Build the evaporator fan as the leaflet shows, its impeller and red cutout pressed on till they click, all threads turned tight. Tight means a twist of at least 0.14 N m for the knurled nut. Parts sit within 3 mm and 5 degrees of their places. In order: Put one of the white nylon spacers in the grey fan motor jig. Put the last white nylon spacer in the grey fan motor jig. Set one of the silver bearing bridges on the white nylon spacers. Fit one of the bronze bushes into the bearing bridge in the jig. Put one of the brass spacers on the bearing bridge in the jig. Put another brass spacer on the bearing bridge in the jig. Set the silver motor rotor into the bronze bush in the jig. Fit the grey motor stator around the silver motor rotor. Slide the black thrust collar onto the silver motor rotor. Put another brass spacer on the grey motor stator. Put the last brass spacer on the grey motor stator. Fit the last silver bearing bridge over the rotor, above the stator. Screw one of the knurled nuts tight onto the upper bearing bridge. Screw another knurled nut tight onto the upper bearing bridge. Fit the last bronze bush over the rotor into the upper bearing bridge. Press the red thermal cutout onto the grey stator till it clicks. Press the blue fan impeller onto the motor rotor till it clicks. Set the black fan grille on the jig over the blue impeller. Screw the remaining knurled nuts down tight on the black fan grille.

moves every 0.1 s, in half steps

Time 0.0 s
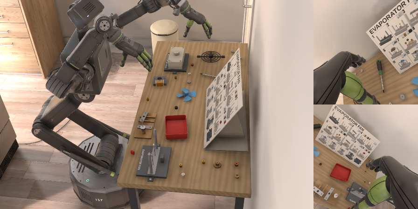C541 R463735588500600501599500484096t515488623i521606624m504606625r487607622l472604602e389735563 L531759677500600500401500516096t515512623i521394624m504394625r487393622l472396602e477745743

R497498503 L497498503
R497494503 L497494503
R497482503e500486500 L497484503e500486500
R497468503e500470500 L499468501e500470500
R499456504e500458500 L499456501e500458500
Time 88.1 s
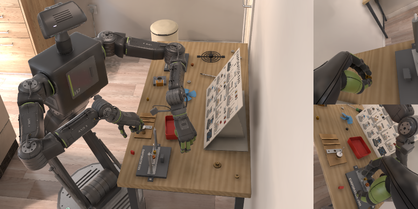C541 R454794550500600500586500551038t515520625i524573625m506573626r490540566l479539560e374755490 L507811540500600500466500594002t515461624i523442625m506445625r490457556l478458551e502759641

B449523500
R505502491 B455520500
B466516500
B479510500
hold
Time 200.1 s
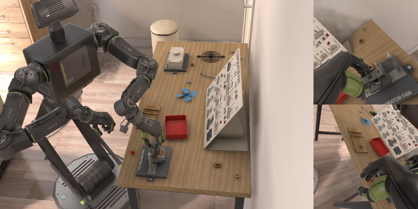C541 R423804564500600500586500551020t515529625i524565625m506564625r490540566l479539560e339763511 L475807542499600501401499516015t514469624i524439625m506439626r490457556l478459551e471764621

L500502503
L499502504
L499502504
L500502503
hold
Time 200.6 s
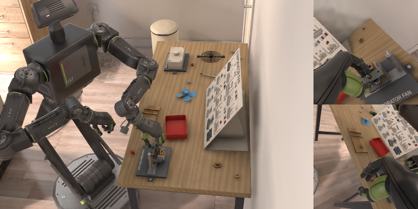C541 R423804564500600500586500551020t515529625i524565625m506564625r490540566l479539560e339763511 L475808542499600501401499516015t514469624i524439625m506439626r490457556l478459551e471765622

hold
hold
L497502503
L497504503
L500506503
L500506503
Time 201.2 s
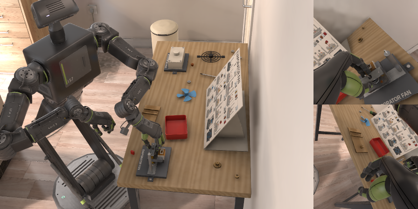C541 R423804564500600500586500551020t515529625i524565625m506564625r490540566l479539560e339763511 L475809542499600501401499517015t514469624i524439625m506439626r490457556l478459551e471766622

L500506503499500499500
L499504501
L499502504
hold
hold
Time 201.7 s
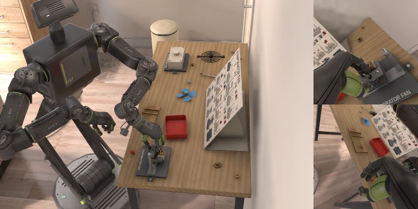C541 R423804564500600500586500551020t515529625i524565625m506564625r490540566l479539560e339763511 L475811542500600500401500517015t514469624i524439625m506439626r490457556l478459551e471767622

hold
Lt501492498i499504499m500504498
Lt500499500i500500501m500501500
Lt500502500i500498500m500498500
Lt500504500i500496500m500496500
Lt500506499i500493499m500492499r500501502l500501501
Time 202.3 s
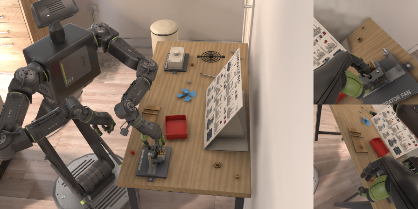C541 R423804564500600500586500551020t515529625i524565625m506564625r490540566l479539560e339763511 L475811542500600500401500517020t514472624i524437625m506437626r490457556l478459551e471767622

Lt501505500r500503503l501503503
Lt501502500i500497500m500496500r500502506l501502505
Lr500501504
hold
Lr500500502l500499503
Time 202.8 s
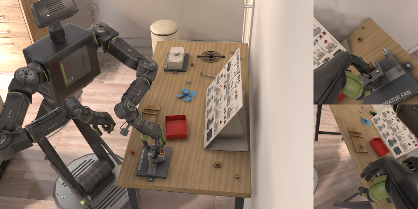C541 R423804564500600500586500551020t515529625i524565625m506564625r490540566l479539560e339763511 L475811542500600500401500517029t515475624i524431625m506431625r490459561l479461556e471767622

Lm501500500l500500504
Lr500500502l500500503
Lr500500502
L500486503r500500502
L502462504r500500502e506474497
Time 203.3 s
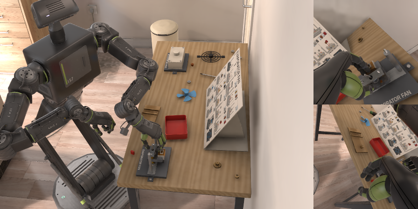C541 R423804564500600500586500551020t515529625i524565625m506564625r490540566l479539560e339763511 L475809542500600500401500517029t515475624i524431625m507431625r490460565l478461559e471766622

L506444511500508500500t500501500i500498500m500498500
L516438521500520500500
L522438529500532500500
L528440534500536500500t500501500
L528442537500536500500
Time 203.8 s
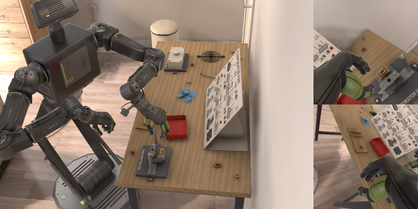C541 R423804564500600500586500551020t515529625i524565625m506564625r490540566l479539560e339763511 L481793548500600500408500539032t515476624i524429625m507429625r490460566l478461559e479758630

L526444537500536500500
L524450541500538500500
L520460549500538500500
L515478563500536500500
L510496577499536501500e529504595
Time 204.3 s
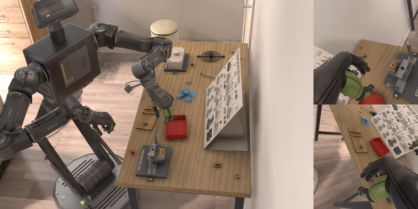C541 R423804564500600500586500551020t515529625i524565625m506564625r490540566l479539560e339763511 L487784561500600500427500568032t515477624i524429625m507429625r490460566l478461559e489755648

L505512589500536503500
L497524592501536501500
L486532583500536500500
L480536566500536500500
L475536548501536501500
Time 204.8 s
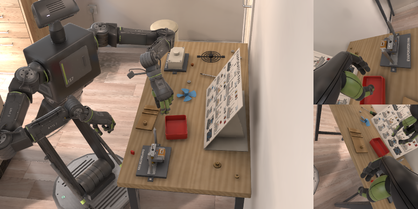C541 R423804564500600500586500551020t515529625i524565625m506564625r490540566l479539560e339763511 L485791582500600500454500589032t515477624i524429625m507429625r490460566l478461559e492760675

L470538535501536501500
L466542531501536501500
L464542530500536500500
L463542528499538501500
L462542527499536501500
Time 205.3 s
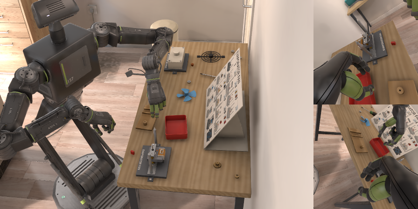C541 R423804564500600500586500551020t515529625i524565625m506564625r490540566l479539560e339763511 L476803590499600500487500599032t515477624i524429625m507429625r490460566l478461559e490765688

L462544527500536500500
L462544527500536500500
L464542527500534500500
L467538524500532500500
L473532521501528501500
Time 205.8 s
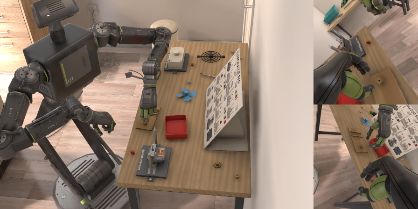C541 R423804564500600500586500551020t515529625i524565625m506564625r490540566l479539560e339763511 L467814596500600500516500599032t515477624i524429625m507429625r490460566l478461559e488769694

L478522515501520501500
L486512509500512500500
L493504505
hold
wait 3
L499500499
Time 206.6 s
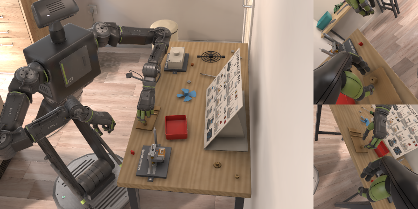C541 R423804564500600500586500551020t515529625i524565625m506564625r490540566l479539560e339763511 L464817598499600500526500597032t515477624i524429625m507429625r490460566l478461559e487770696

hold
hold
hold
L497512503
L497524503
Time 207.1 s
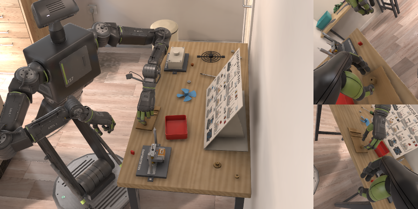C541 R423804564500600500586500551020t515529625i524565625m506564625r490540566l479539560e339763511 L464820598499600500526500597032t515477624i524429625m507429625r490460566l478461559e487770695

L499526501
L500520500
L497516500
L497512500
L499506501
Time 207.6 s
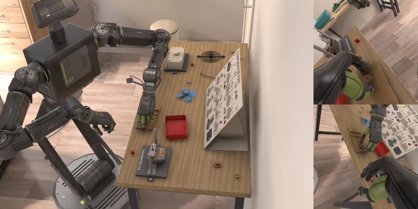C541 R423804564500600500586500551020t515529625i524565625m506564625r490540566l479539560e339763511 L464825598499600500526500597032t515477624i524429625m507429625r490460566l478461559e486773695

hold
L499498501
Lt500495500i500505500m499505500
hold
Li500505500m500505500
Lt500496500i500505500m500505500
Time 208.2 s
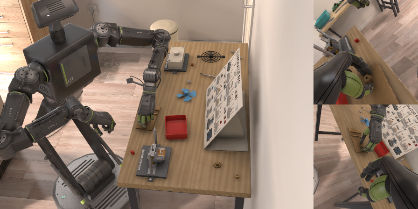C541 R423804564500600500586500551020t515529625i524565625m506564625r490540566l479539560e339763511 L464825598499600500526500597024t515473624i524434625m506433625r490460566l478461559e486773696

Lt500496500i500505500m500505500
Li500505500m500505500
Lt500496500i500505500m500505500
Lt500496500i500505500m500505500
Lt500501500i500505500m500502500
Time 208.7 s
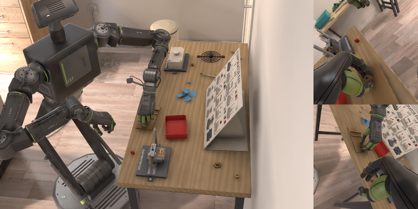C541 R423804564500600500586500551020t515529625i524565625m506564625r490540566l479539560e339763511 L464825598499600500526500597012t515468625i524441626m506441626r490460566l478461559e486773695

Lt500497499i500502499m500501499
Lt501490497i499503498m500503498r500500498l501500499
Lt502485496i499504498m500505498r500500497l501500497
Lt501489497i499503499m500504498
Li499505498m500505498r500500497l501500497
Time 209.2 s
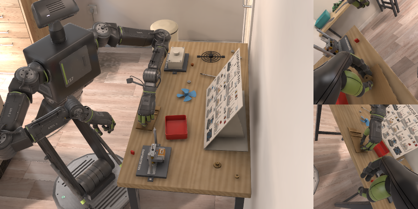C541 R423804564500600500586500551020t515529625i524565625m506564625r490540566l479539560e339763511 L464825598499600500526500597011t515467624i524441625m507441625r490460563l479461557e486773695

Lr500500497l501500498
Ll500500498
Li499505499r500500497l500500498
L499498499
L498498490500498500500r500499497l500499498
L498498479500496500500
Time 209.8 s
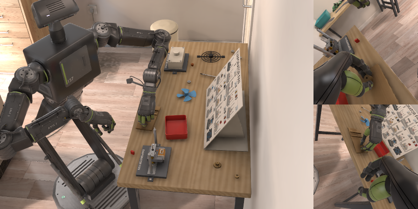C541 R423804564500600500586500551020t515529625i524565625m506564625r490540566l479539560e339763511 L464825597499600500526500597010t515467624i524442625m507441625r491460558l479460553e486773695

L496498475500494500500e506502473
L496498475500492500500r499499499l500499499
L495498473500492500500
L495498473499494499500
L496498475499494499500r500499499l500499499
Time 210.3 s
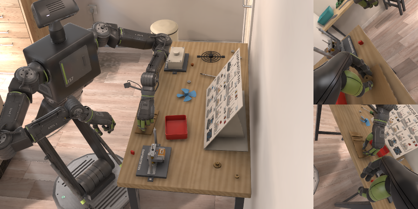C541 R423804564500600500586500551020t515529625i524565625m506564625r490540566l479539560e339763511 L463825590499600500520500598010t515467624i524442625m507441625r490458557l478459552e487775687

L496498475500494500500
L498498476500494500500
L496498478500494500500t501493498i499503499m499504499
L498498487t500498500i500501500m500501500
Lt500501500i500499500m500499500
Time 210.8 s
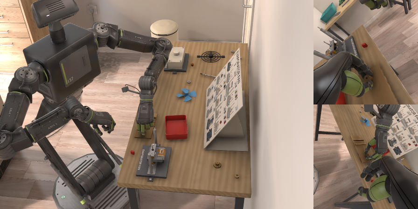C541 R423804564500600500586500551020t515529625i524565625m506564625r490540566l479539560e339763511 L462825584499600500515500599011t515467624i524442625m506441625r490458556l478458551e487777681

L499498501t500503500i500497500m501497500
Lt500505500i500495500m500495500
Lt500509500i500489500m500490500r500501504l500500503
Lt500506500i500491500r500501503l501502505
Lt500503500m500495500r500502507l501503505
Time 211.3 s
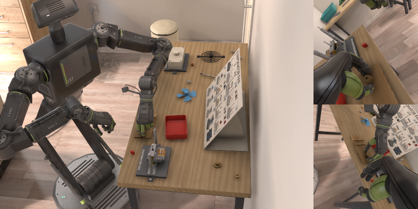C541 R423804564500600500586500551020t515529625i524565625m506564625r490540566l479539560e339763511 L463825584499600500515500599029t515476625i524432626m507432625r490459559l478459554e487777681

Lr500500504l501502504
Lr500500504l500500503
Lr500500502l500500502
Lr500500502l500500502
Lr500500502
Lr500500502
hold
